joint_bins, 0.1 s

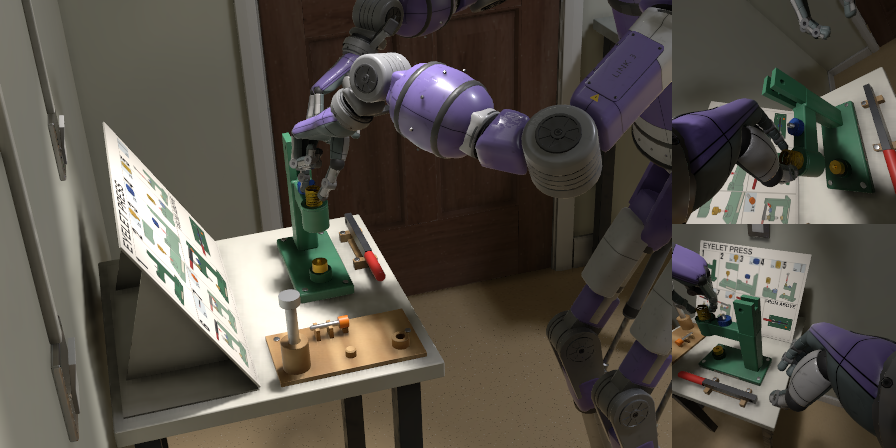R joints 33 58 -22 115 57 -51 43, 472 -212 164, 0 47 -88, 100 0 0, 30, tips 15 25 125, 21 69 125, 4 70 125, -12 70 122. L joints 76 24 -62 94 42 -64 -7, 570 1 179, 31 16 -94, -49 87 -1, 14, tips 15 -26 125, 15 -65 126, 6 -45 63, -10 -44 56. Torso joints 470. Base. Camera 832 1398 904, -18 -86 -49, -97 24 -7

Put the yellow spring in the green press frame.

128 128 128 128 128 128 128 80 128 128 128 128 128 128 128 128 128 128 128 128 129 129 128 129 129 127 128 60 128 132 128 128 123 128 128 128 131 128 130 131 128 128 128 128
